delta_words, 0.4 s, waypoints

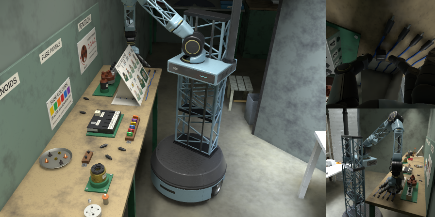R -212 953 2166, 7 96 -27, 97 -1 24, 44, tips 0 -35 176, 30 124 158, 0 32 178, -30 124 158. Camera 1003, 1 52 86, 100 -2 0

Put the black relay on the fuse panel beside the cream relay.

R right 1 down 10 near 3 tipaway 0 open 1t500500500i500501500m500499500r500501500
